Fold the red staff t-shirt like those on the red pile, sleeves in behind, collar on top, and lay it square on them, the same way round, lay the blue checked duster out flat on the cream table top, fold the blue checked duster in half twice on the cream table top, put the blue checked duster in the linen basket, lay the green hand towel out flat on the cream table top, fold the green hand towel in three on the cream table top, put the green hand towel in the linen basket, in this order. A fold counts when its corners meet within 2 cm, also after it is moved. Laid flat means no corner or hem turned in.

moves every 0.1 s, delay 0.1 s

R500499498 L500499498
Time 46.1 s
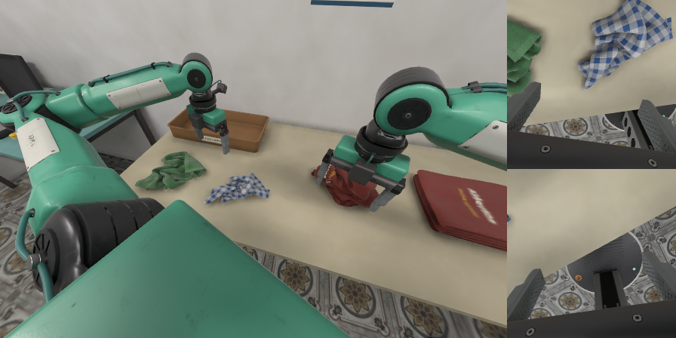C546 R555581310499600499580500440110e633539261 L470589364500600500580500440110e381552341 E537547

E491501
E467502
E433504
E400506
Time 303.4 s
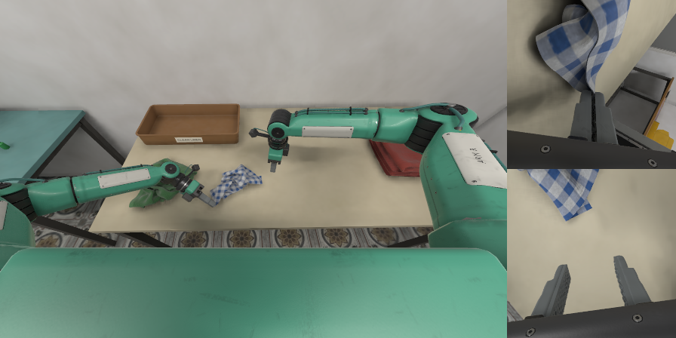C555 R523644358500600500518500598050e610567329 L463666323574557465552418475002e361590288 E500555

R505496497501498505500 L501485505506502503500e498487506
R508493496501497508500 L503477507509503505500
R509492495501497510500 L503473509511503507500
R510492495501497511500 L503471510512504507500
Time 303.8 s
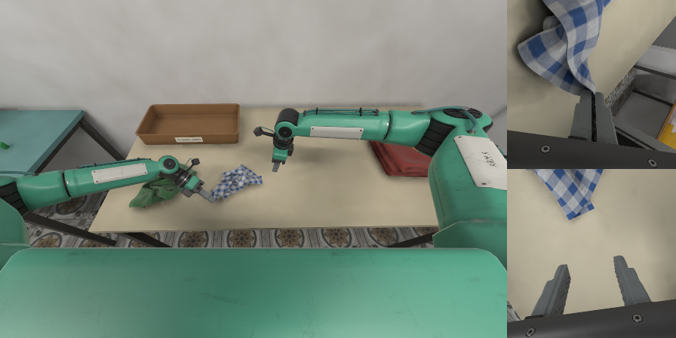C555 R525642357491600501515501599050e615568326 L464659326569565468555424465002e360584290 E500555

R508491495500496512500 L504470510512504507500
R507492495500496511500 L505471510512504507500
R507493497501497511500 L505472510513505506500
R505493497501498511500 L507474509513506506500
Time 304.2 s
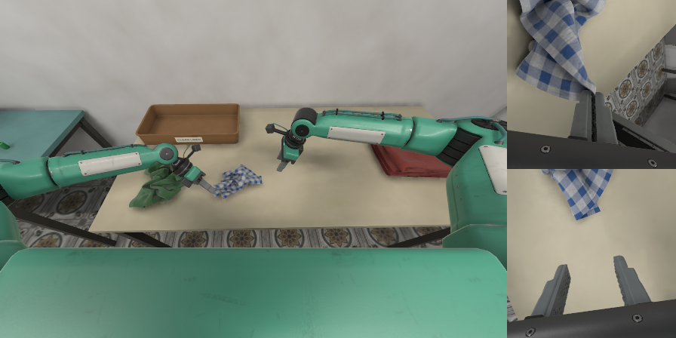C555 R529638355475597500510502599050e626569319 L465647331560577478560438449002e359576292 E500555

R503493497501498510500 L509475508514506506500e505482513
R503494497501499510500 L510475508514506506500e505482513
R503494497501499510500 L509475509514506506500
R503493497501498510500 L509475509514507506500
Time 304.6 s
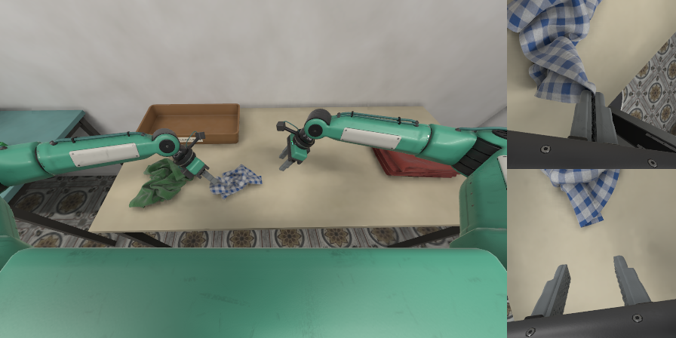C555 R530636355462592501507502600050e633571312 L468637334553584488559453435002e360569296 E500555

R503493497501498509500 L509475508514507506500
R503493498501499510500 L510475508514506506500
R502494497501499510500 L509475509514506506500
R503493497501499510500 L510474509514506506500
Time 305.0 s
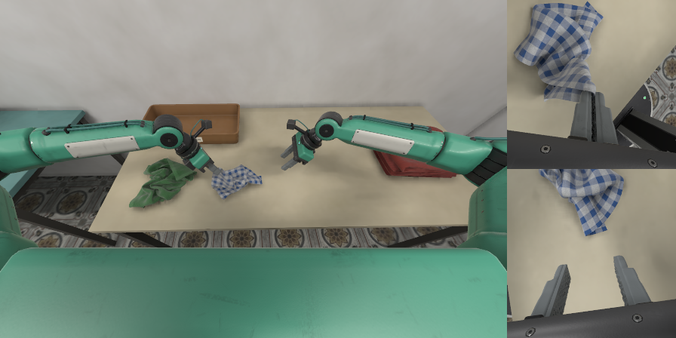C555 R531633354447585501505502600050e639573306 L472625339543590503555477420002e363563301 E500555

R503493497501498510500 L509474509514506506500
R503493497501498510500 L509474509514507506500
R502493497501499510500e508502489 L509474509513507506500e511483513
R502493497501499509500e507503490 L509473508513506506500e512481513
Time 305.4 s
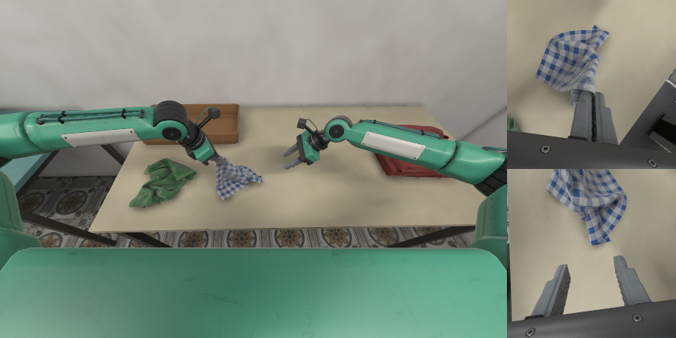C555 R532631353437577501502501600050e643576300 L475616343537592517549496413002e367558306 E500555

R502494497501499509500e506505490 L508472507513506507500
R501495497501499509500e505508490 L505470504511506509500
R500495497500500509500 L504468502510505510500
R500496497500500509500 L503467502510505510500
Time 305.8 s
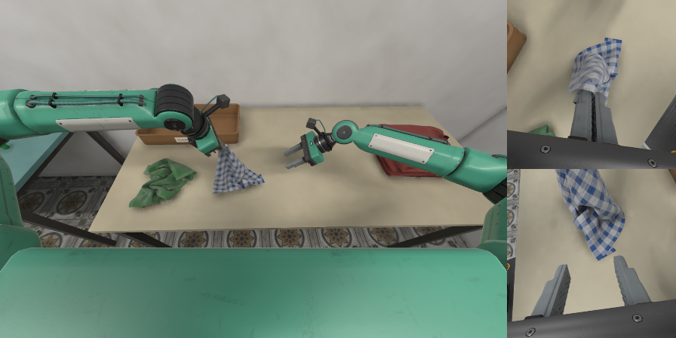C555 R533628352425567501501500600050e646577295 L479602346527591532539520410002e372549312 E500555

R500496497500500509500 L503466503510506510500
R500495497500500509500 L503466502510506510500
R500496497500500509500 L503466502509505510500
R500496497501500509500 L503466502509505510500e516472505
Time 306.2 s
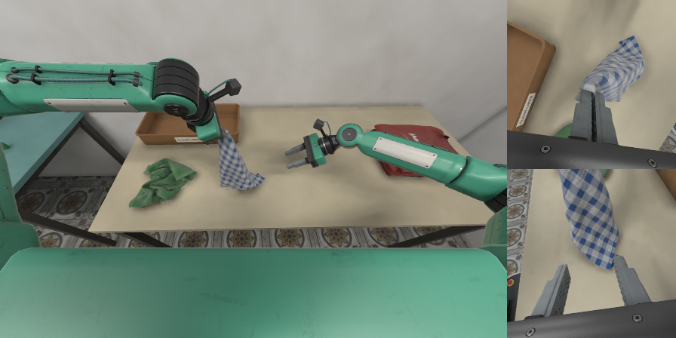C555 R533627352417556501501500600050e648581290 L480588348517589543527538411002e378538315 E500555

R500495497501500508500 L503466502510505510500e516470503
R500495497500500508500 L503466502510505510500
R499496497500500509500 L503466502510505510500
R499496498500500509500 L503468502509505510500
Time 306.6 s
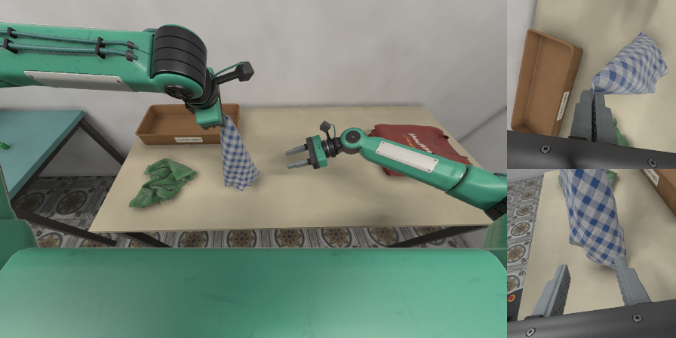C555 R533625351411545501501500600050e649584287 L482574349508583555513553416002e384526317 E500555

R500496498500500507500 L503471502508505509500
R500496498500500506500 L502477501507504507500
R500497498500500504500 L501482500505502505500
R499498498500500502500 L500490500503501503500
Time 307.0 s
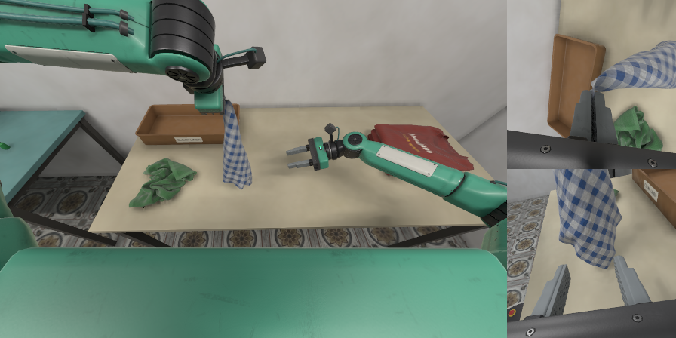C555 R534624351406535501501500600050e649588284 L483563350502577563501563423002e389517317 E500555

hold
hold
hold
hold
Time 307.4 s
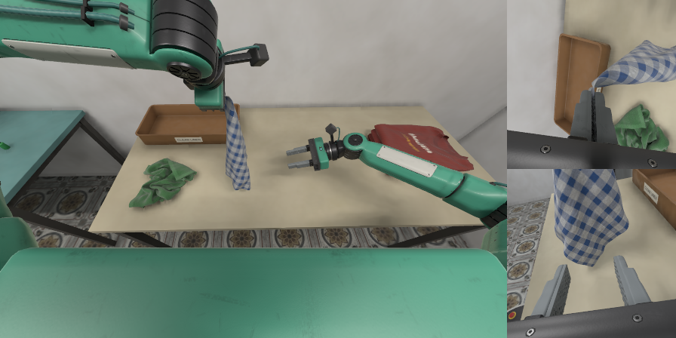C555 R534624350406534501501500600050e649589283 L483561351500576565499565424002e390516317 E500555

L499499498
L498499498
R498499498 L497499498
hold
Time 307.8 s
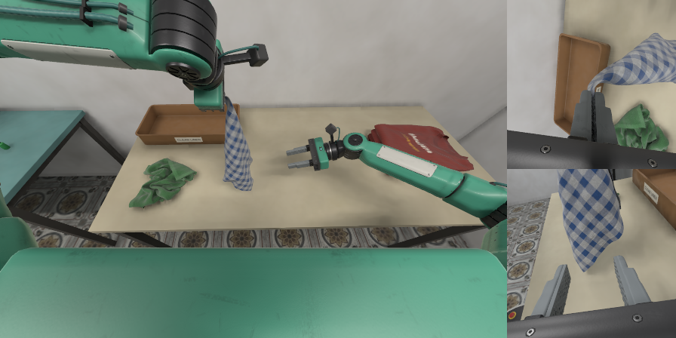C555 R534624350406534501501500600050e649589283 L483561350500576565499565424002e390516316 E500555

hold
hold
hold
hold
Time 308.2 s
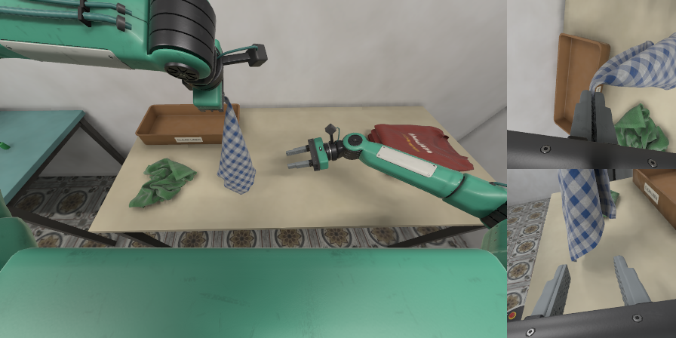C555 R533624350406534501501500600050e649589283 L483561350500576565499565424002e390516316 E500555

hold
hold
hold
hold
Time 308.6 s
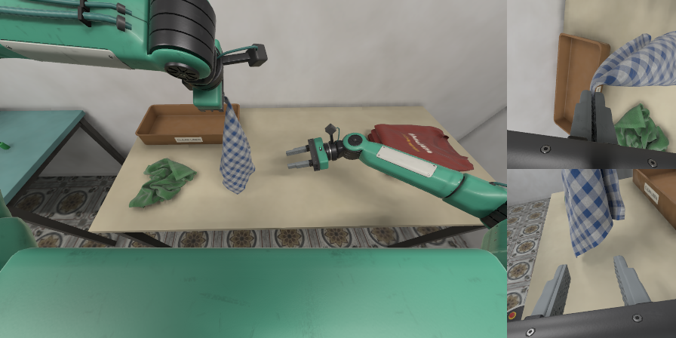C555 R533624350406534501501500600050e649589283 L483561350500576565499565424002e390516316 E500555

hold
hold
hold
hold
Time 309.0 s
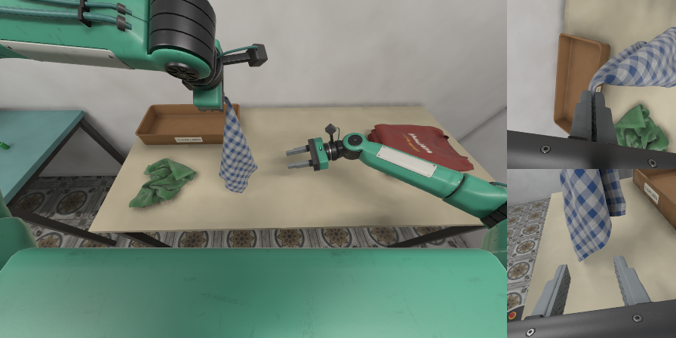C555 R533624350406534501501500600050e649589283 L483561350500576565499565424002e390516316 E500555

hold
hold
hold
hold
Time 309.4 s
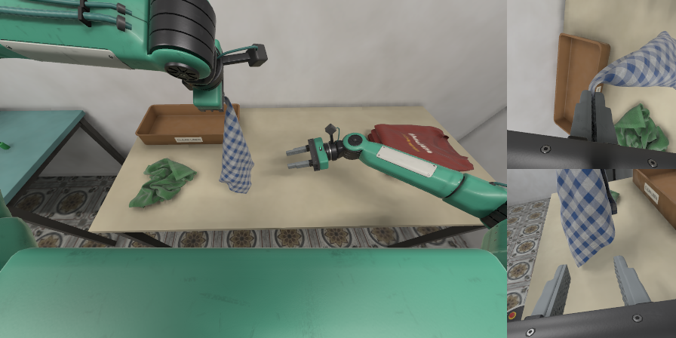C555 R533624350406534501501500600050e649589283 L483561350500576565499565424002e390516316 E500555

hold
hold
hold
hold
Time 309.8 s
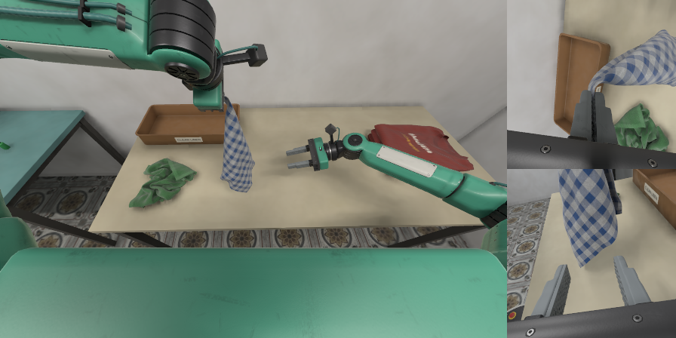C555 R533624350406534501501500600050e649589283 L483561350500576565499565424002e390516316 E500555

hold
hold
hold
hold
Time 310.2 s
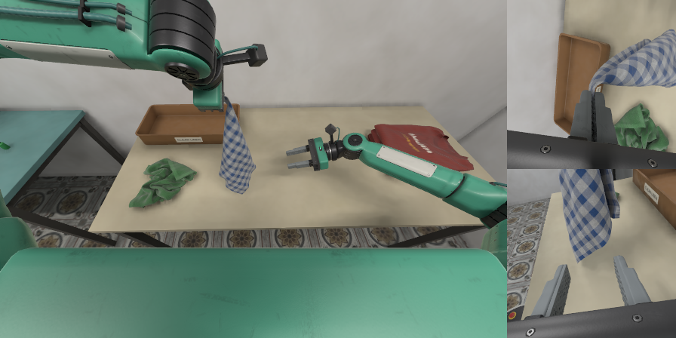C555 R533624350406534501501500600050e649589283 L483561350500576565499565424002e390516316 E500555

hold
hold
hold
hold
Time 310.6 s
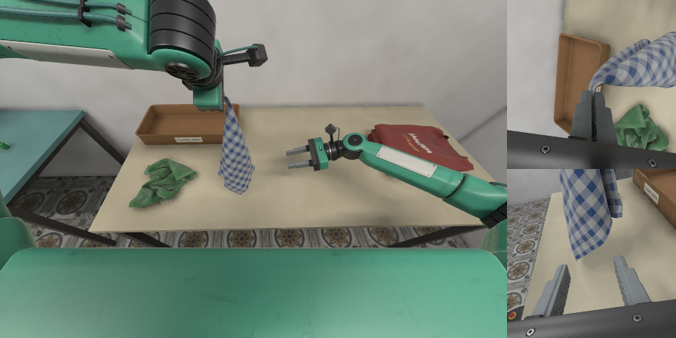C555 R533624350406534501501500600050e649589283 L483561350500576565499565424002e390516316 E500555

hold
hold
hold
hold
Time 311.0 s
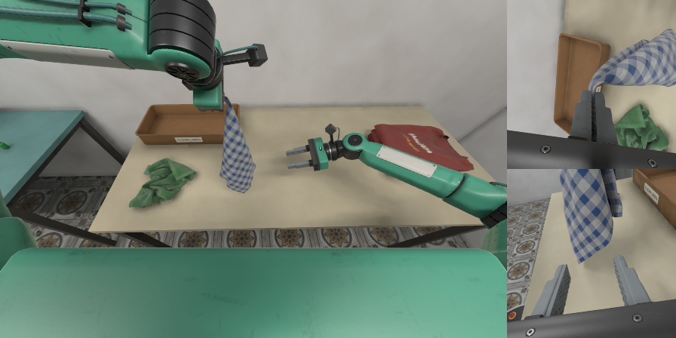C555 R533624350406534501501500600050e649589283 L483561350500576565499565424002e390516316 E500555

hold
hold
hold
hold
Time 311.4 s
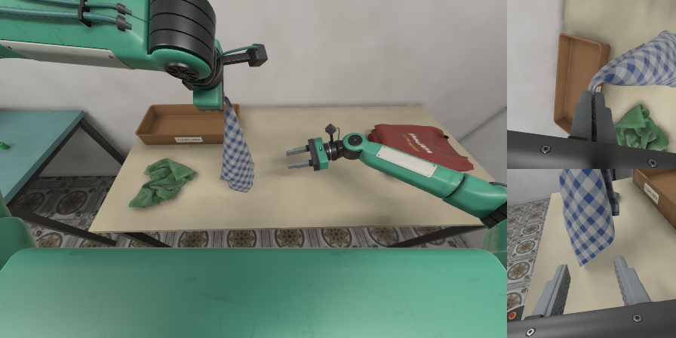C555 R533624350406534501501500600050e649589283 L483561350500576565499565424002e390516316 E500555

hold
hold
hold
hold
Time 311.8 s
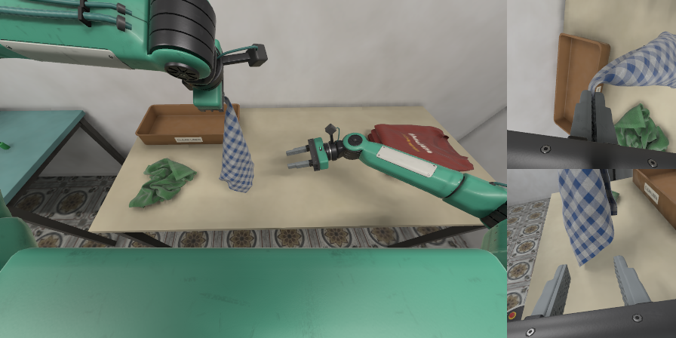C555 R533624350406534501501500600050e649589283 L483561350500576565499565424002e390516316 E500555

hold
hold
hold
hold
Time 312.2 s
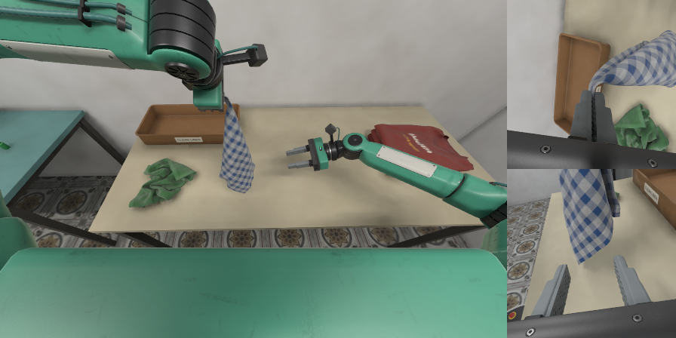C555 R533624350406534501501500600050e649589283 L483561350500576565499565424002e390516316 E500555

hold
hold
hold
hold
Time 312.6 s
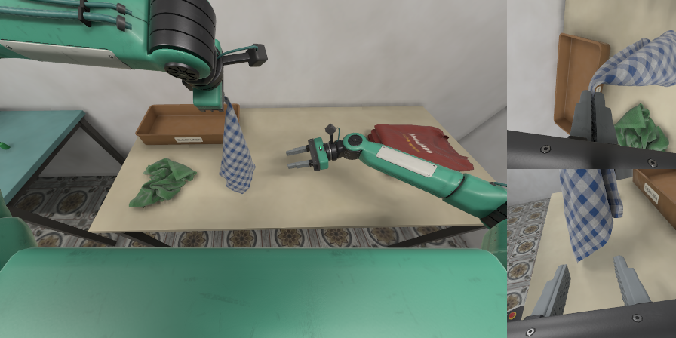C555 R533624350406534501501500600050e649589283 L483561350500576565499565424002e390516316 E500555

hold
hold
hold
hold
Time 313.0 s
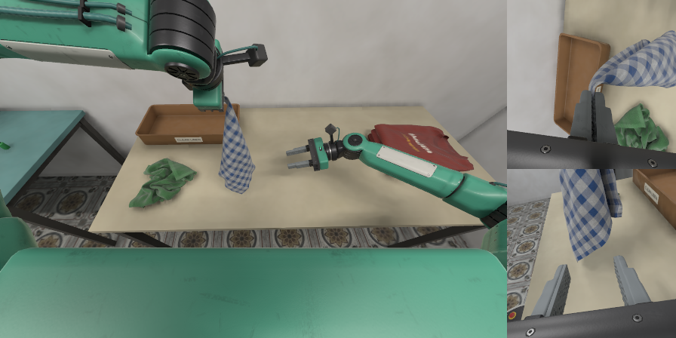C555 R533624350406534501501500600050e649589283 L483561350500576565499565424002e390516316 E500555

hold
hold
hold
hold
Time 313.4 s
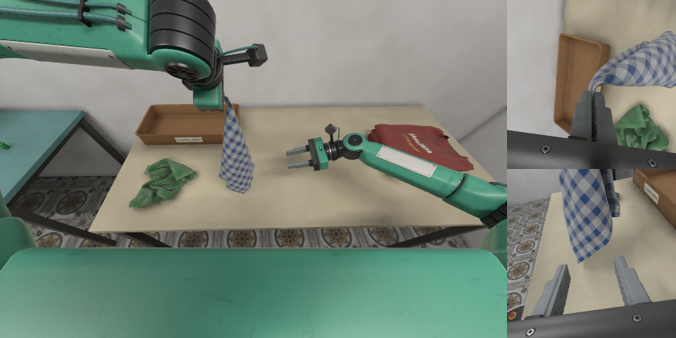C555 R533624350406534501501500600050e649589283 L483561350500576565499565424002e390516316 E500555

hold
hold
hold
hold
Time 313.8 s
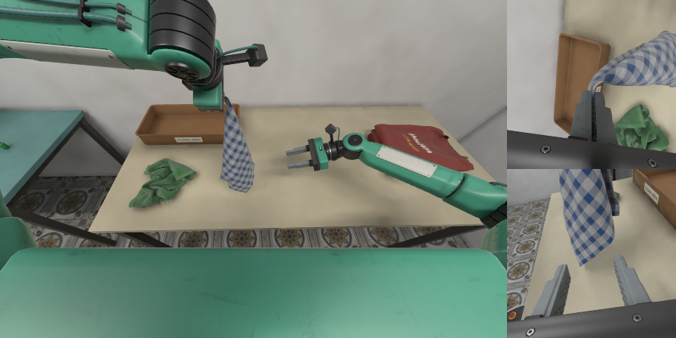C555 R533624350406534501501500600050e649589283 L483561350500576565499565424002e390516316 E500555

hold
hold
L499498499500503500500
L499497499500507500500
L499497499500510499500
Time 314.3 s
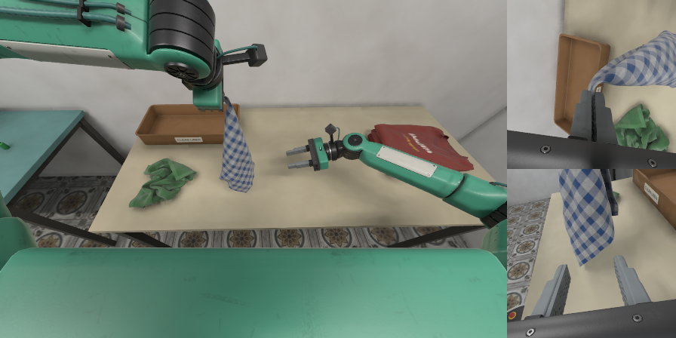C555 R533624350406534501501500600050e649589283 L483561350501576565499565424002e389516316 E500555

R499499499 L499496499500512499500
L499495499500513500500
L499495499500513500500
L499496499500513500500e486507491
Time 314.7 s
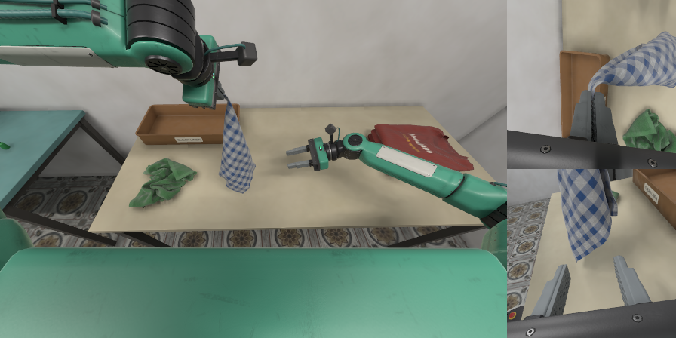C555 R533624350406534501501500600050e649589283 L483560350511577563487564425002e383519313 E500555

L499496499501513500500e486506491
L500495499501513500500
L499496499500513500500
L499496499500513500500
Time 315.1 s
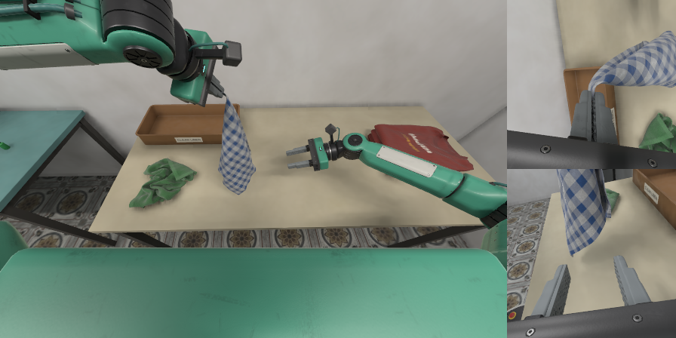C555 R533624350406534501501500600050e649589283 L483558351525576560471565430002e377522310 E500555

L499495499500513500500
L499495499500513500500
L500496498500513500500
L500496498500513499500
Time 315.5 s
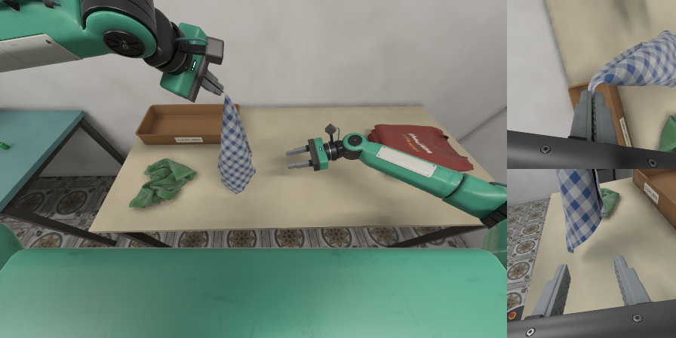C555 R533624350406534501501500600050e649589283 L483557351536577554457564436002e372526307 E500555

L499496498500514499500
L499496498500514500500
L499496499500513500500
L500497499500513500500
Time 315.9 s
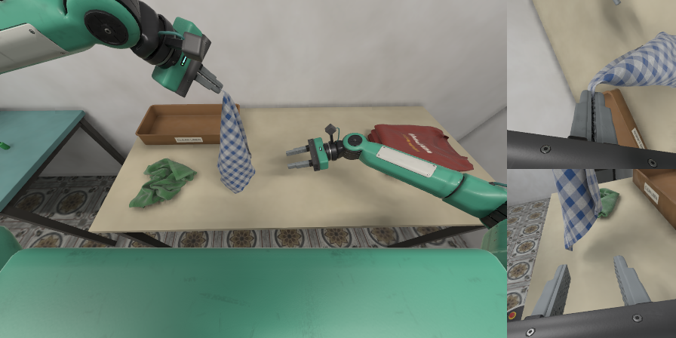C555 R533624350406534501501500600050e649589283 L483555350546576545446565446002e369530304 E500555

L500497499500513500500
L500497498500513500500e498505499
L500497499500513500500
L500497499500513500500
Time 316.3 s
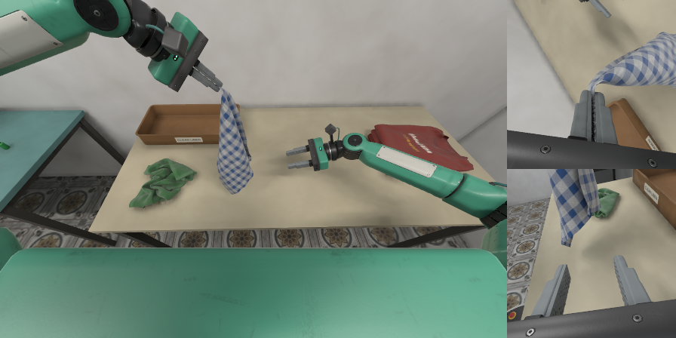C555 R533624350406534501501500600050e649589283 L483554350554577535436564458002e367533304 E500555

L500497499500513500500
L500497498500513500500
L500498498500513500500
L500497498500513500500
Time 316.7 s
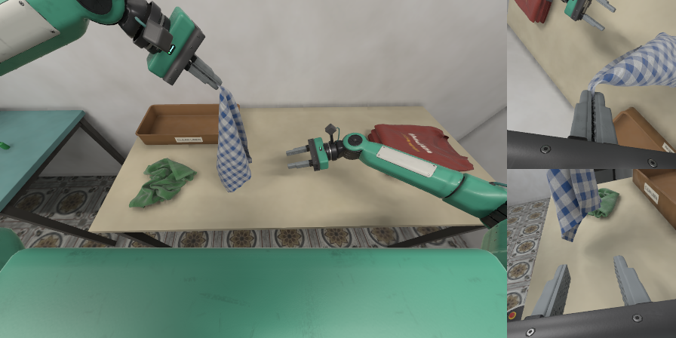C555 R533624350406534501501500600050e649589283 L483553350560577524429564471002e367536304 E500555

L500497499500513500500
L500497499501513500500
L499498498500513500500e504503505
L499497498500512500500
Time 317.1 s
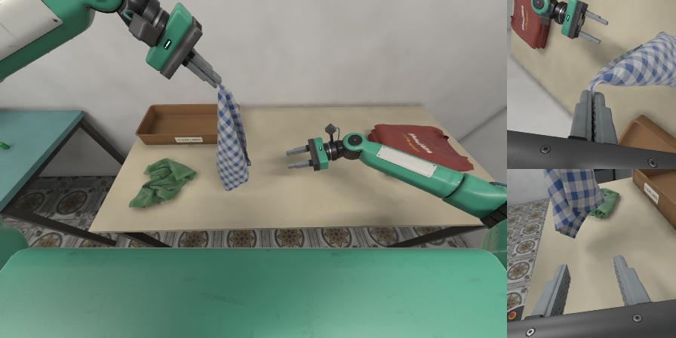C555 R533624350406534501501500600050e649589283 L483552350563577512425564486002e368539307 E500555

L499497499500511500500
L499498499500509500500
L499498499500507500500
hold
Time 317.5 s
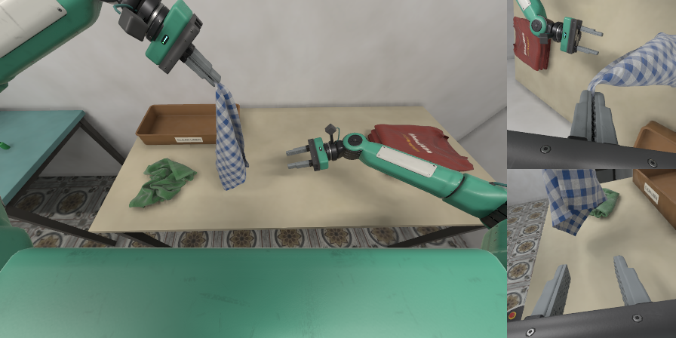C555 R533624350406534501501500600050e649589283 L483551350564577501423564498002e370540309 E500555

hold
hold
hold
hold
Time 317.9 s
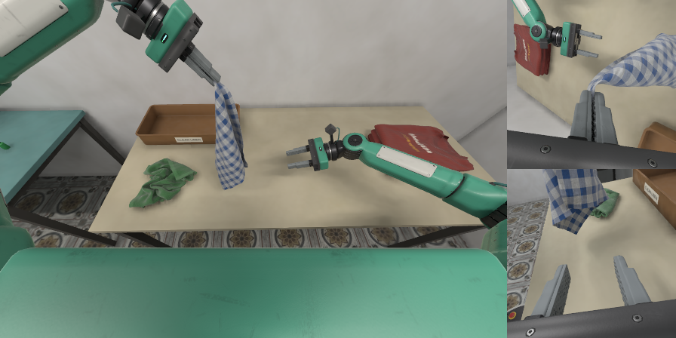C555 R533624350406534501501500600050e649589283 L483551350564577499423564501002e370541309 E500555

hold
hold
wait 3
R493498496501503501478
R486497493501507503500
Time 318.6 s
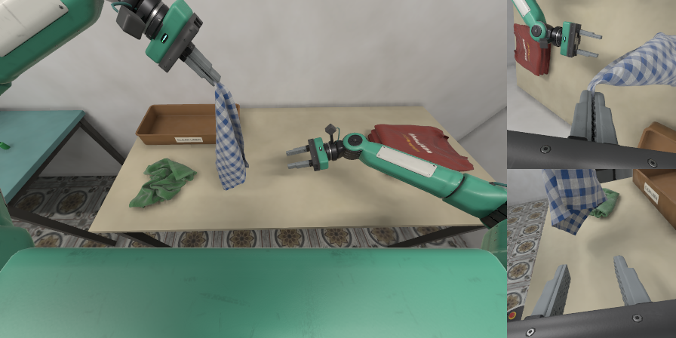C555 R533624350406534502502500600050e649589283 L483551350564577499423564501002e370541309 E500555

R479497490501510504500e501501498
R475497488501513504500
R473496487502514504500
R473496487502514504500
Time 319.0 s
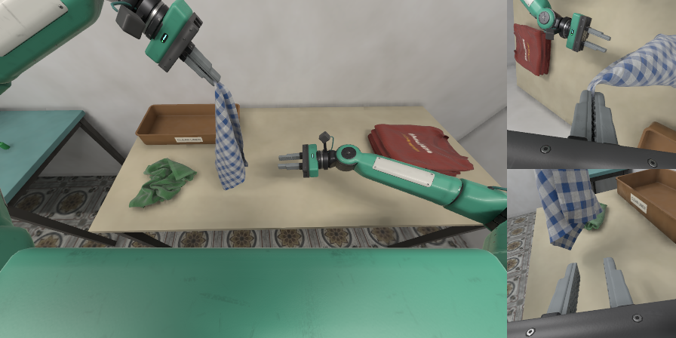C555 R524623346406529518518499598028e650589282 L483551350564577499423564501002e370541309 E500555

R474495487501513505500
R477494488501512505500e492472531
R478494489502511504500e487468538
R479496490502512503500e482476538
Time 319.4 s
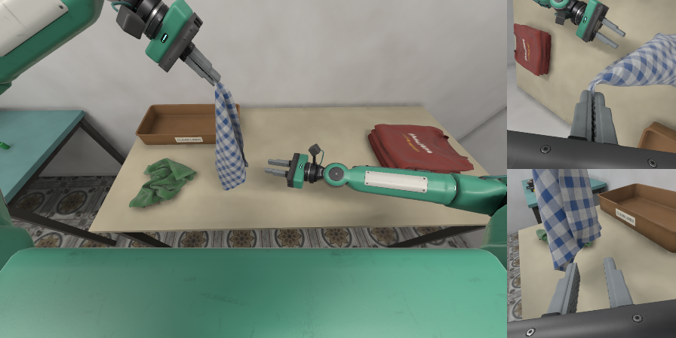C555 R513621341409522536536499593028e648583290 L483551350564577499423564501002e370541309 E500555

R480498490501511503500e480489532
R485498491500509503500e482498523 L500499498
R490498494500506502500e487503514
hold
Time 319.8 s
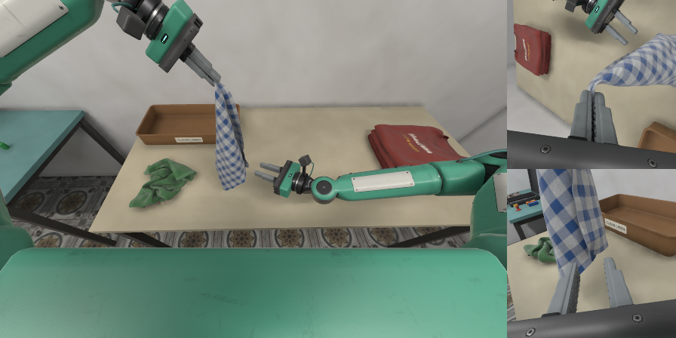C555 R506620337414518548549500587028e641577303 L483551350564577499423564501002e371541309 E500555

hold
R501499499
hold
hold
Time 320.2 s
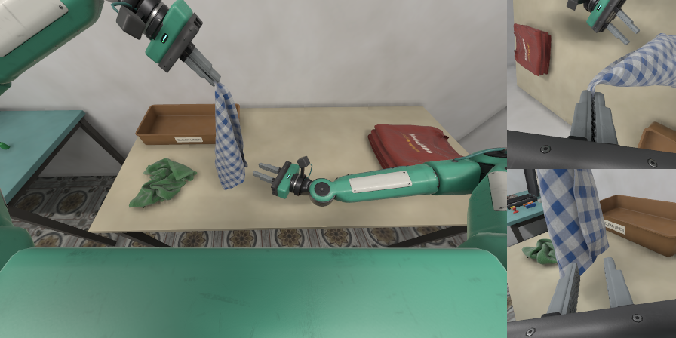C555 R505620337415518550551500586028e639577304 L483551350564577499423564501002e370541309 E500555

hold
hold
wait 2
R496500501
R492501503
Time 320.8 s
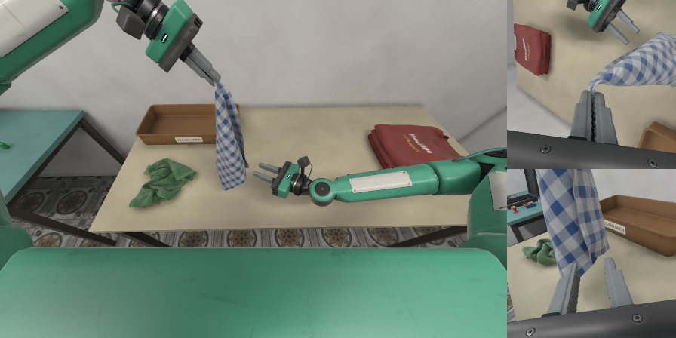C555 R505620337415518550551500586028e639577304 L483551350564577499423564501002e370541309 E500555

R488501506
R486502507
R485502508
R485502508
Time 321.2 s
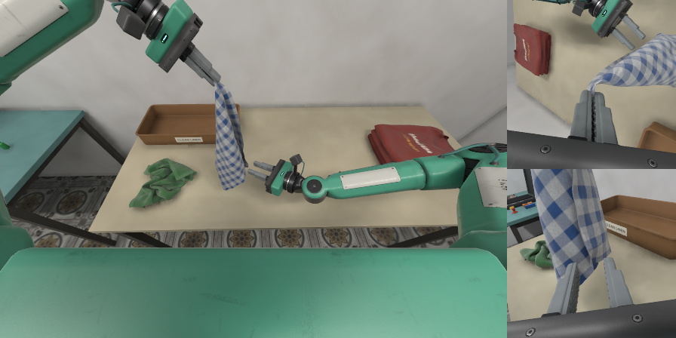C555 R500621340415518550551500586028e635578308 L483551350564577499423564501002e370541309 E500555

R488501506
R493501504
R497500501
hold
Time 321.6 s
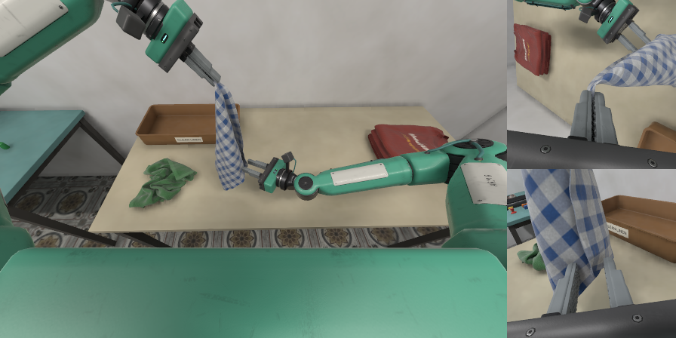C555 R495622343415518550550500586028e630579313 L483551350564577499423564501002e371541309 E500555

R500499499
hold
hold
hold
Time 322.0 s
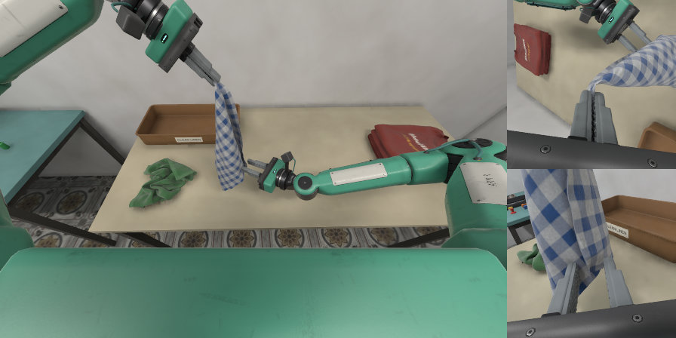C555 R495622343415518550551500586028e629579313 L483551350564577499423564501002e370541309 E500555

hold
R501499499501500500472
hold
R500499499
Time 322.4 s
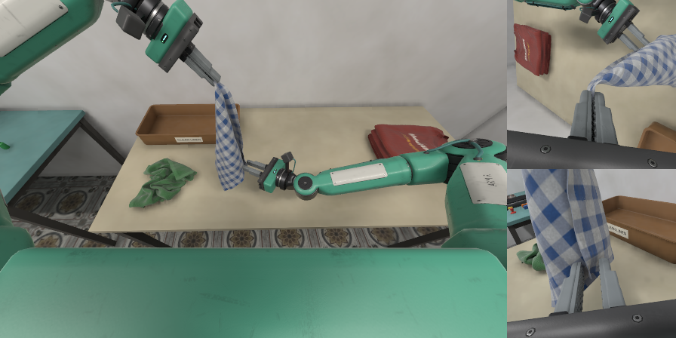C555 R495622343415517550551500586007e629579313 L483551350564577499423564501002e370541309 E500555

hold
hold
hold
hold
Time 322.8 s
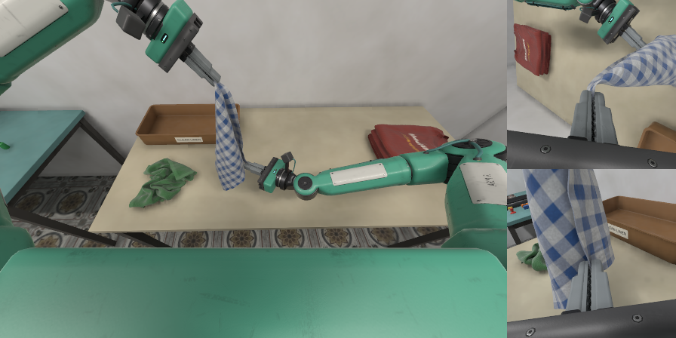C555 R495622343415517550551500586002e629579313 L483551350564577499423564501002e370541309 E500555

hold
R501499499
hold
hold
hold
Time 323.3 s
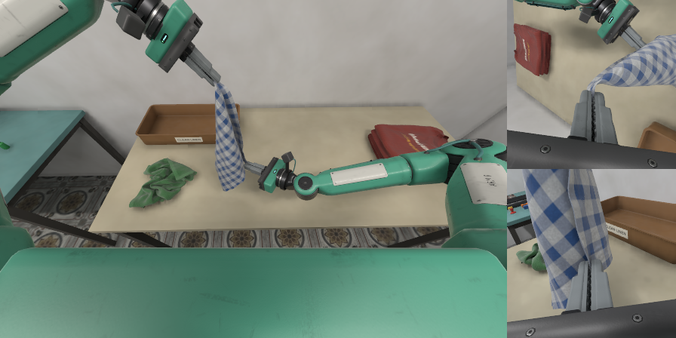C555 R495622343415517550551500586002e630579313 L483551350564577499423564501002e370541309 E500555

R501499499
R503499498501497501500 L500500498
R505497498503493503500
R507496497506490504500 L500501497501501499500
R508496497507488505500 L500501496
